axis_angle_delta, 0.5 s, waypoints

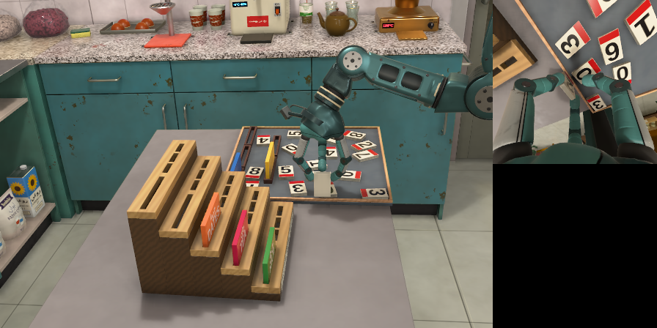R 425 37 74, 1 -1 -100, -73 -68 0, 36, tips 0 -28 153, 19 11 151, -25 14 152. Base. Camera 179 1066 644, 34 -82 -46, -93 -35 -6

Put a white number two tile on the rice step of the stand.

position: 0.7 2.0 2.7; rotation: -0.37 -0.21 0.90 39.1; gripper: 2.1; thumb: 0.0 0.3 -0.1; index: 0.0 0.0 0.0; middle: 0.5 -0.2 -0.2
base: 0.0 0.0 0.0
